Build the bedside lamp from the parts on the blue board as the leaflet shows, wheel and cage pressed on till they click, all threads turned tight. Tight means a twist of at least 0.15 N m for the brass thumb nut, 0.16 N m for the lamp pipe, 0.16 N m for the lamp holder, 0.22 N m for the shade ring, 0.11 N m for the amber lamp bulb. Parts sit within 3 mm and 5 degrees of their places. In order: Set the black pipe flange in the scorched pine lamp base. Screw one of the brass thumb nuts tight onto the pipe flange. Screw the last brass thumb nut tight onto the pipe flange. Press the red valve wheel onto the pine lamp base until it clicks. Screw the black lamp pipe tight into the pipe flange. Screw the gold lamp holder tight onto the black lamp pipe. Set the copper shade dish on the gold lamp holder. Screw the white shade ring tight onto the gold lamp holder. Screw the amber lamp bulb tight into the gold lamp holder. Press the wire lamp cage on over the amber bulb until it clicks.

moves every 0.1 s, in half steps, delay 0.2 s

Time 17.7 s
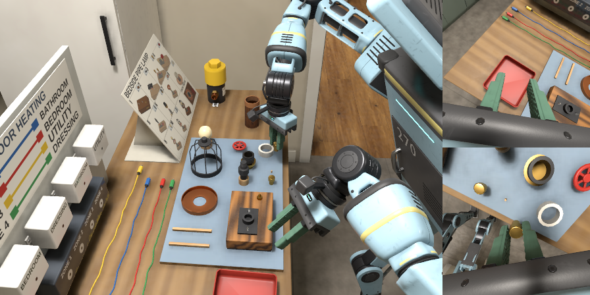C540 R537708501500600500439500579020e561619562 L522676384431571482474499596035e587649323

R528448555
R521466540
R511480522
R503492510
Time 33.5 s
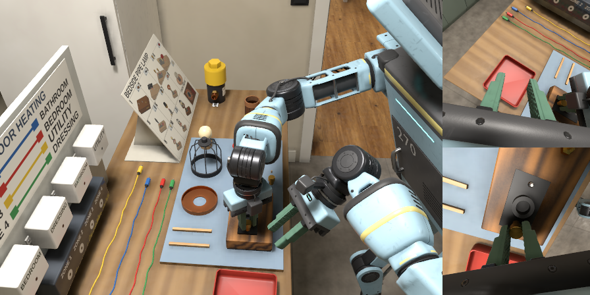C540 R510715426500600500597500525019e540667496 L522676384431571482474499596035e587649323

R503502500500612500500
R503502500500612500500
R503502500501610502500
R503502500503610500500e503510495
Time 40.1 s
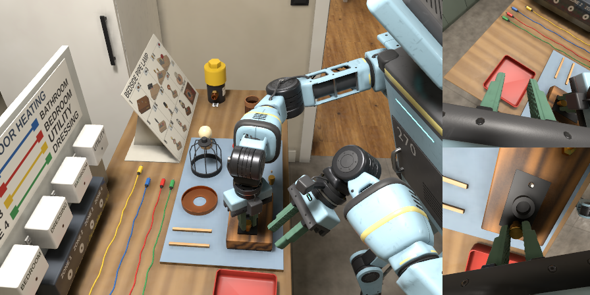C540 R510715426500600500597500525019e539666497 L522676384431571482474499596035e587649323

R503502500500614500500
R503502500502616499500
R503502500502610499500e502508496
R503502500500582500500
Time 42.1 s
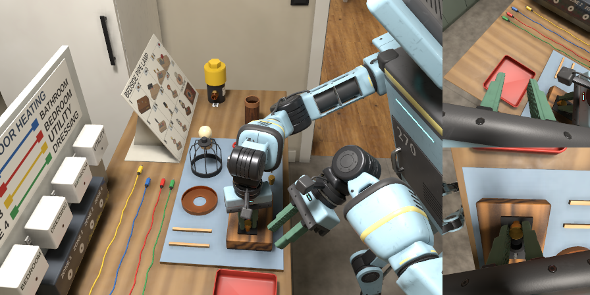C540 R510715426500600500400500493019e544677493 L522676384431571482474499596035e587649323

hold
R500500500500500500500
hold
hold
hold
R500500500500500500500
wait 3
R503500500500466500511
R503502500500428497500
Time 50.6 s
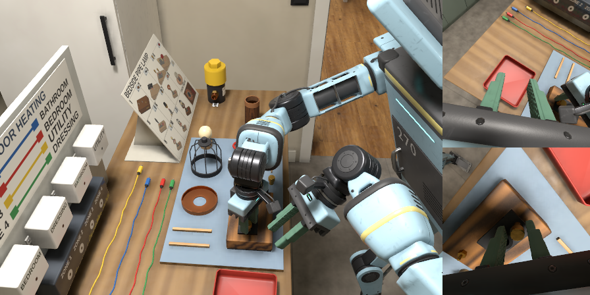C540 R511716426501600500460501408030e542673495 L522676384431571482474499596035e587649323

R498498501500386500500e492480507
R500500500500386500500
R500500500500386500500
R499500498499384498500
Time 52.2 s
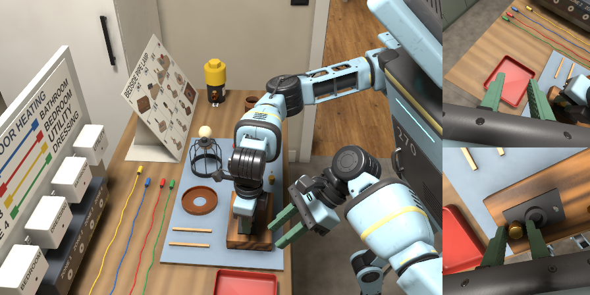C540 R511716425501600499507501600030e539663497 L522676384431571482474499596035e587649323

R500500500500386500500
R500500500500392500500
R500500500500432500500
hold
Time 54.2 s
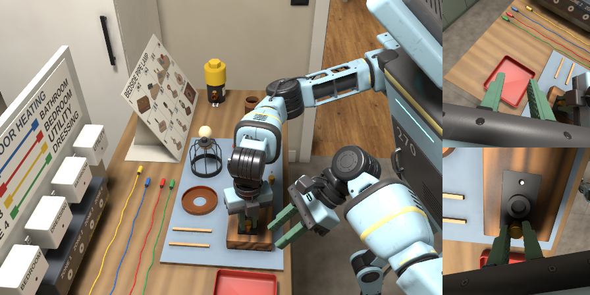C540 R511716426500600499599500515019e539666497 L522676384431571482474499596035e587649323

R503502500502614499500
R504502502502616499500e503510497
R504502502500616500500
R506502500502614499500
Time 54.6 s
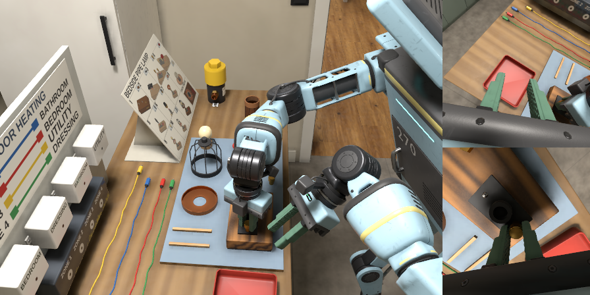C540 R510716426500600500568500426019e540669496 L522676384431571482474499596035e587649323

R506502500502614499500
R506502500502610499500
R506502500502588499500e505510496
R506502500502562499500
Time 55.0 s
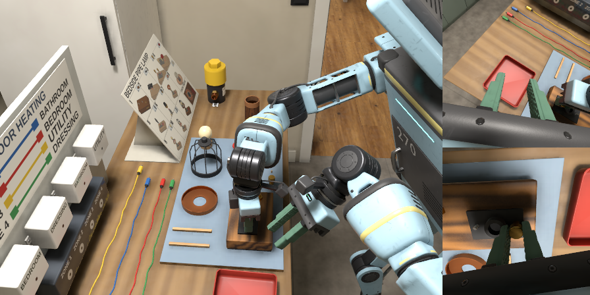C540 R510716426500600500499500400019e541671495 L522676384431571482474499596035e587649323

R504502499502532499500
hold
hold
R506502500502536499500
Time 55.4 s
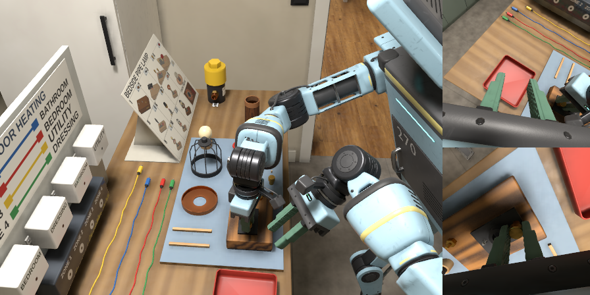C540 R510716426500600500460500408019e542673495 L522676384431571482474499596035e587649323

R506502500502570499500
R506502498500572497500
R506502498500560497500e503508497
R506502498500534497500
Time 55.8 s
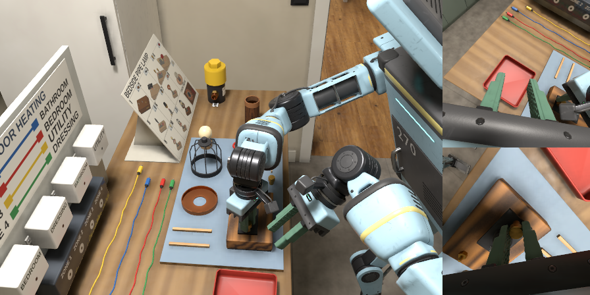C540 R510716426500600500428500430019e543675494 L522676384431571482474499596035e587649323

hold
R504502499500502500500
hold
hold
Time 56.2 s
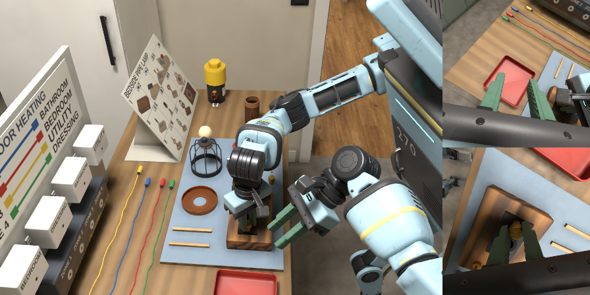C540 R510716426501600500419500442019e543675494 L522676384431571482474499596035e587649323

R504502499500532497500
R504502499500564497500
R504502499502566499500
R504502502502554499500
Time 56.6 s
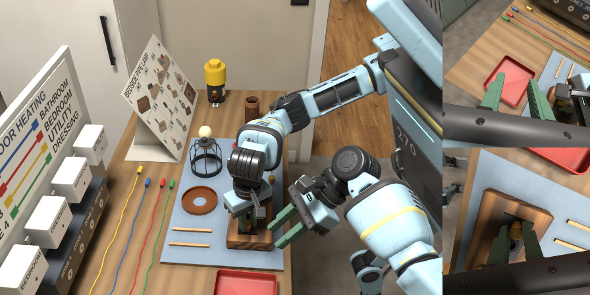C540 R511716426501600500410501456020e543676494 L522676384431571482474499596035e587649323

R504502502502534499500
hold
hold
R505502503500518497500e500500503
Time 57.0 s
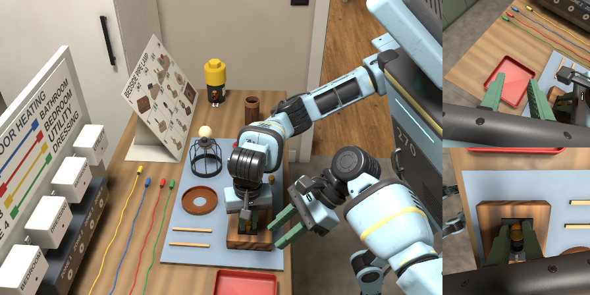C540 R510716425500600500401500488020e544678492 L522676384431571482474499596035e587649323

R505504503500536497500
R505504503502536499500
R505504503502530499500
R505504503500518497500
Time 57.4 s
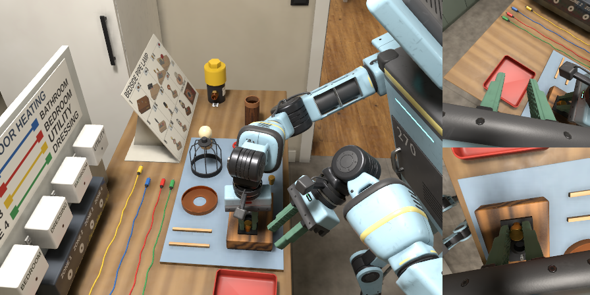C540 R510716425500600499400500504020e544678493 L522676384431571482474499596035e587649323

hold
R507504502502502499500
hold
hold
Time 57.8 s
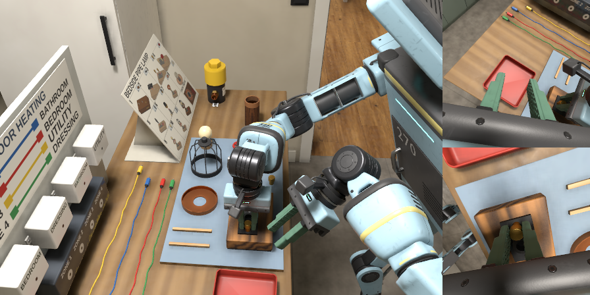C540 R510716425500600499401500515020e544679492 L522676384431571482474499596035e587649323

R501500502500500500500
hold
hold
hold
R500500500
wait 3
R500500500500500500516
R501500502
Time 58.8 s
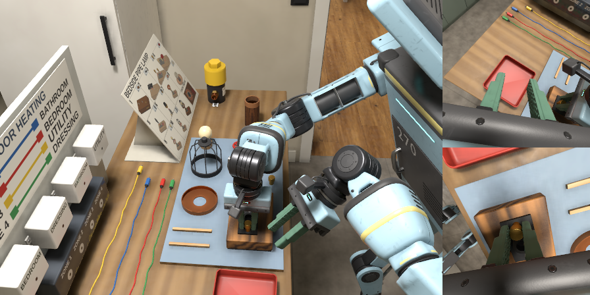C540 R510716425500600499401500515019e544679492 L522676384431571482474499596035e587649323

R504502502502500499500
R504504502
R503502500500498497500
R501486502500494497500
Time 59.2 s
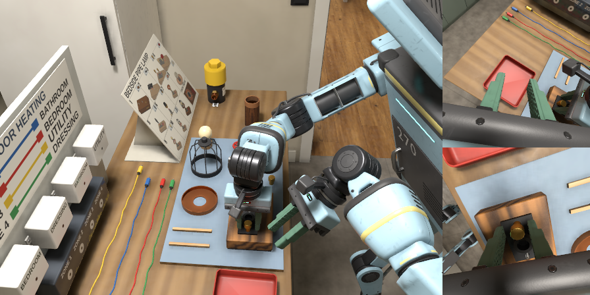C540 R511716425501600500401501516035e545679492 L522676384431571482474499596035e587649323

R501464502500488500500
R505452515500462500500
R511450535500428500500e473452552
R518462555498404501500e465426588
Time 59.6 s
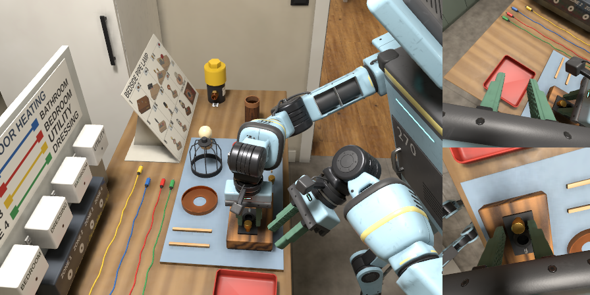C540 R512710427501600500400501501035e543677493 L522676384431571482474499596035e587649323

R524480571499396498500e474430602
R529496577500394497500e488464594
R529508577500394497500e500492587
R528512576500392497500
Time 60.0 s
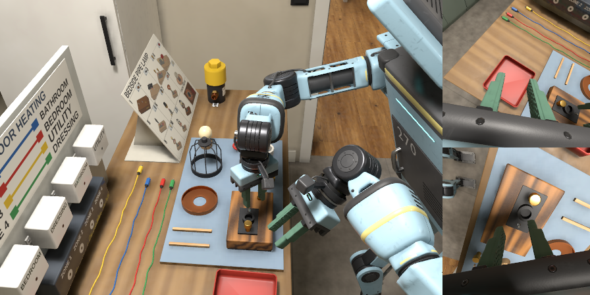C540 R517705441501600500427501432035e538664513 L522676385431571482474499596035e587649323

R528516576500392497500
R528522576500392497500
R527522574499394498500
R527526572499394498500e524500577
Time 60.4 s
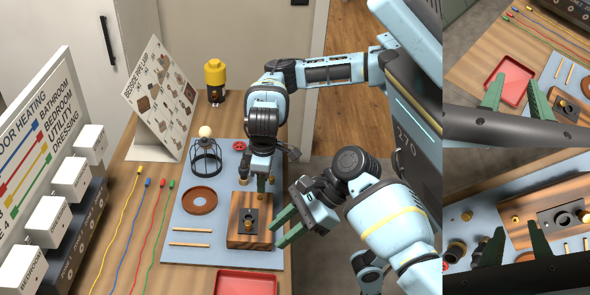C540 R522708455501600501490501401035e540665526 L522676384431571482474499596035e587649323

R527530572500392500500e527498574
R524532569500394500500e530500569
R523538564502398499500
R518538545502420499500
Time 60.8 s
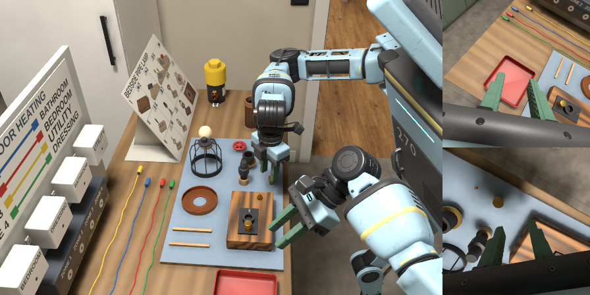C540 R529714473500600500572500431035e547666547 L522676384431571482474499596035e587649323

R510536523502452499500
R501522507500478500500
hold
hold
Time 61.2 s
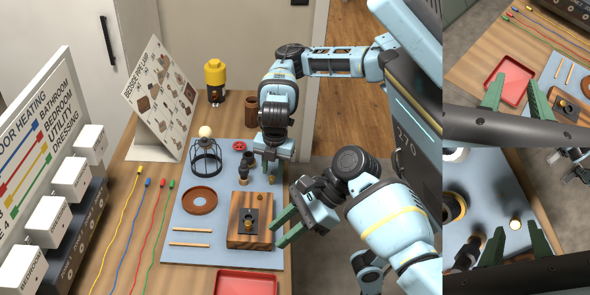C540 R531721480500600501594500465035e550667553 L522676384431571482474499596035e587649323

R500502500
R499512498
R497524497497500500500
R499526498
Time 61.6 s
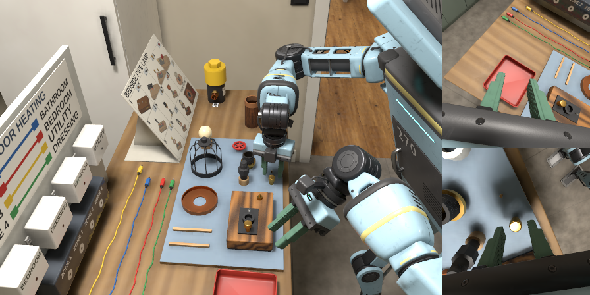C540 R531723480500600501594500466035e551668553 L522676384431571482474499596035e587649323

R498522501
R500512500
hold
hold
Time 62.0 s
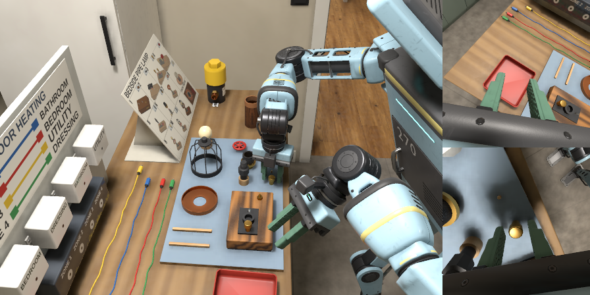C540 R531727479501600500594499466035e551670554 L522676384431571482474499596035e587649323

R500500500
R500500500500500500474
R498500501
hold
hold
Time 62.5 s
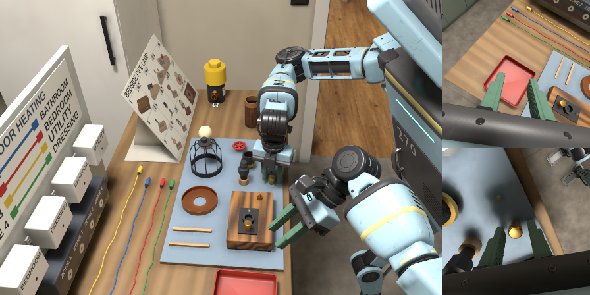C540 R531727479500600500594499466021e551670554 L522676384431571482474499596035e587649323

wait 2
R500496500500498500500
R500480500500490500500
R497462497500478500500
R492450488500446500500
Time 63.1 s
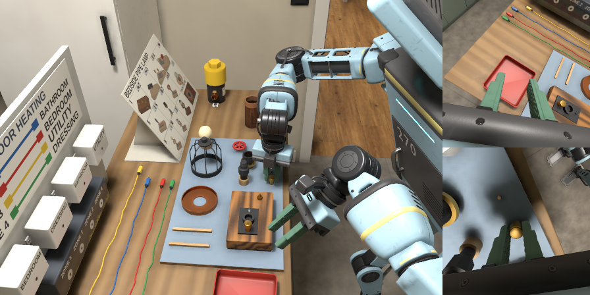C540 R531726480501600500595499468019e551670554 L522676384431571482474499596035e587649323

R489446478500416500500e480466480
R484450466500404500500e475466468
R480458459500402500500e473474460
R477468451500400500500e474480451
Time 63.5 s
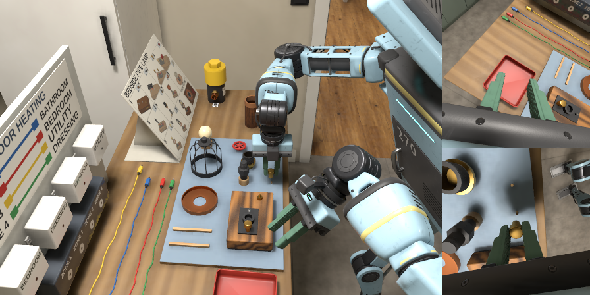C540 R529715476500600499599500514019e547663550 L522676384431571482474499596035e587649323

R474474448500400500500e474482448
R473476447498400501500e477482446
R474482446498400501500
R472482443498400501500
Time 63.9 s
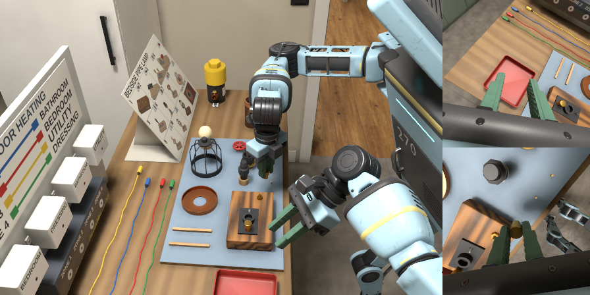C540 R524709465501600500562500578019e542659538 L522676384431571482474499596035e587649323

R472490443500400500500
R472494443500400500500
R473500444498402501500
R474508448498404501500e493494446
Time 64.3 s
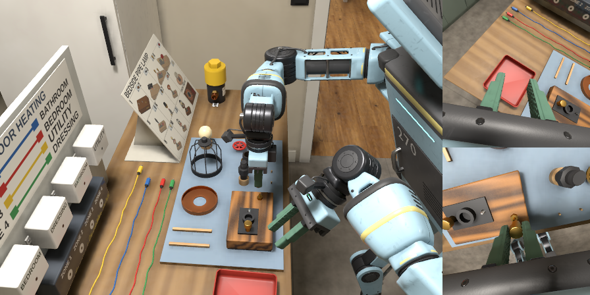C540 R518706453501600500491500600019e538657525 L522676384431571482474499596035e587649323

R477516454498412501500e495496451
R487522472498442501500e498504470
R495524488500472500500
R500516500500488500500
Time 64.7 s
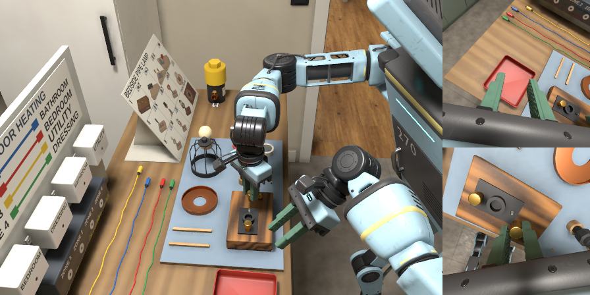C540 R512708442501600500431501572019e537657514 L522676384431571482474499596035e587649323

hold
hold
hold
R500502500
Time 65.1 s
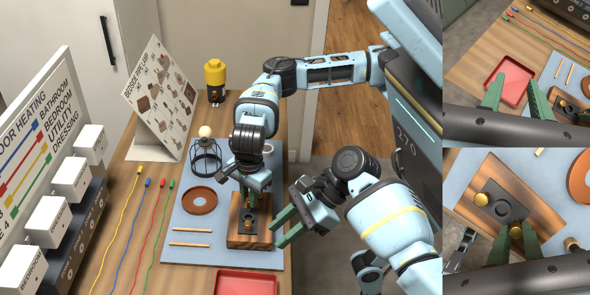C540 R512711442501600500425501566019e537658514 L522676384431571482474499596035e587649323

R500508500
R500512500
R500512500
R500510500
R500510500
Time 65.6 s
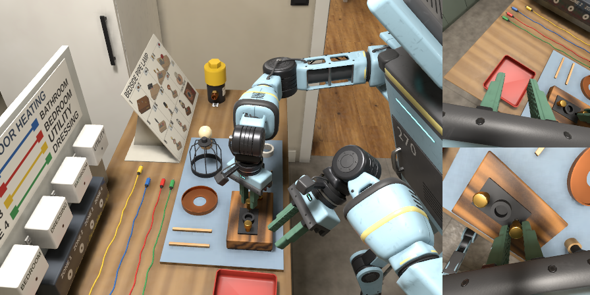C540 R512713442501600500425501566019e537659514 L522676384431571482474499596035e587649323

R500510500
R500508500
hold
hold
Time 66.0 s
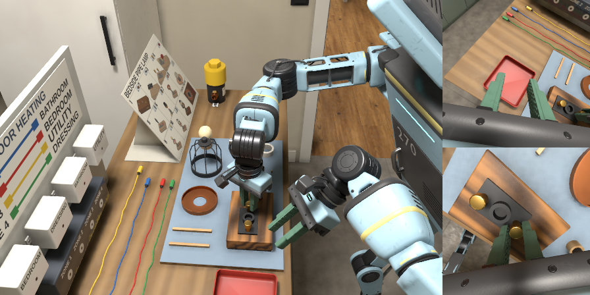C540 R512715442501600500425501566020e537660514 L522676384431571482474499596035e587649323

R499502498500534500500
R499502498498570501500
R499502498500592503500
R497502500501606502500e500502500
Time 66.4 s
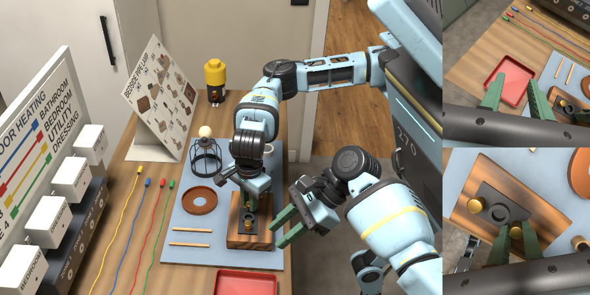C540 R512715442501600500444501583019e537661514 L522676384431571482474499596035e587649323

R498502501500614500500
R498502501500616500500
R498502501501614502500
R498502501501614502500e500506497
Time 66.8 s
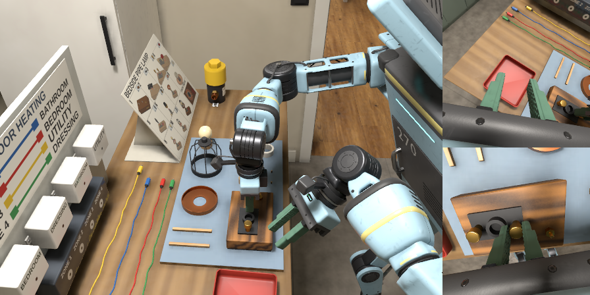C540 R512715442500600499523500597019e538662514 L522676384431571482474499596035e587649323

R498502501500614500500
R498502501502614499500
R500502500502614499500
R500502500500614500500e502506499
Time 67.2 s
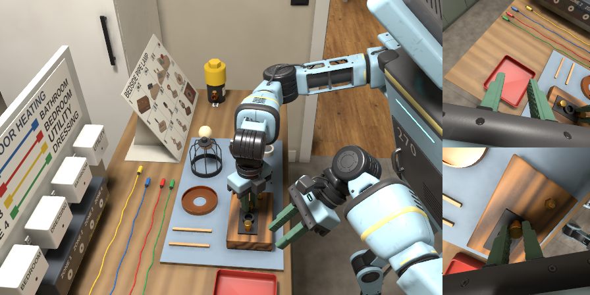C540 R512715442500600500589500546019e538664514 L522676384431571482474499596035e587649323

R501502502500614500500
R501502502502614499500
R501502502502612499500
R501502502500612500500e503512497
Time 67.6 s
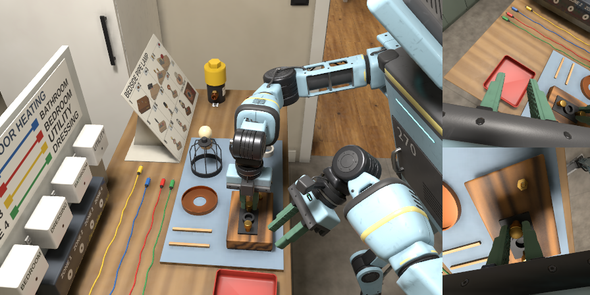C540 R512715442501600500593499462019e538667514 L522676384431571482474499596035e587649323

R501502502500614500500
R501502502502614499500
R503502500502612499500e502514496
R503502500500612500500
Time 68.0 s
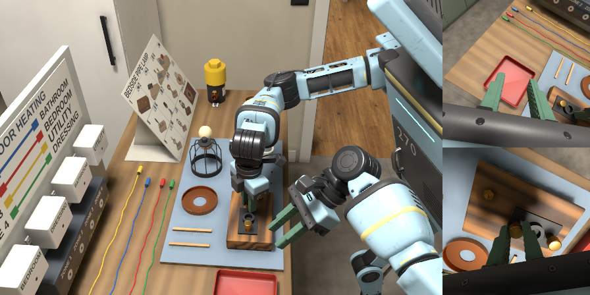C540 R512715442500600500542499409019e539669513 L522676384431571482474499596035e587649323

R502502499500614500500
R502502499502614499500e505514493
R502502499502614499500
R502502499500612500500
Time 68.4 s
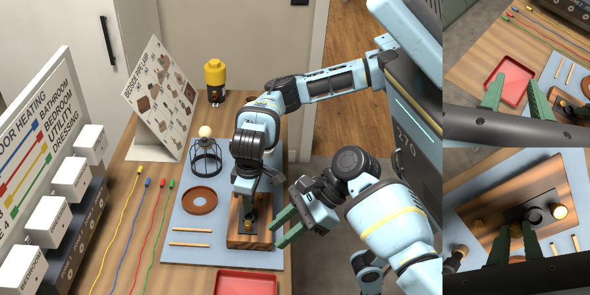C540 R512715442501600499458500409019e540672512 L522676384431571482474499596035e587649323

R502502499500612500500
R502502499502606499500e505516493
R502502499500566500500
R502502499500522500500
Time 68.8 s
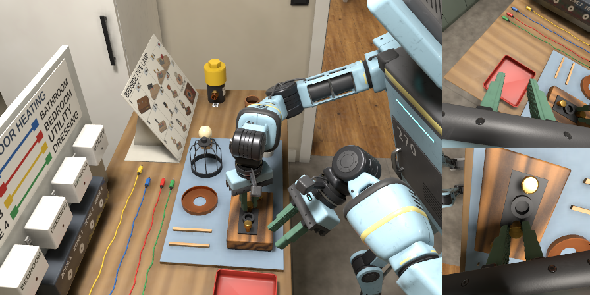C540 R512715442500600499404500471019e541676511 L522676384431571482474499596035e587649323

hold
hold
R500500500500500500500
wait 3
R502500499500466500511
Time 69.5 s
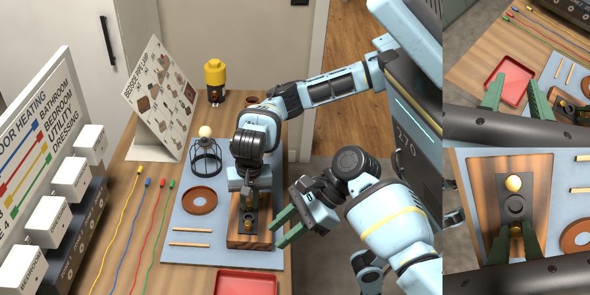C540 R512715442500600500400500491019e541677511 L522676384431571482474499596035e587649323

R502502499500430500500
R500500500499406498500
R500500500499392498500
R500500500500388500500e494478505
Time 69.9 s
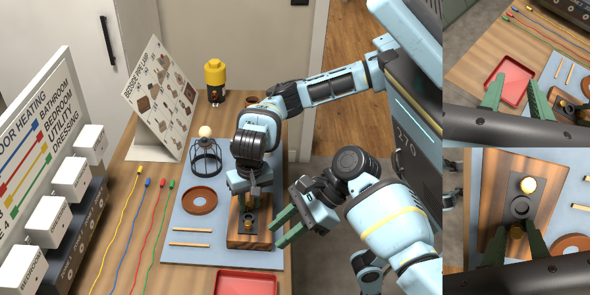C540 R512715442500600500410500457030e541676511 L522676384431571482474499596035e587649323

R500500500500388500500
R500500500500386500500
R500500500500386500500
R500500500500386500500e494482505
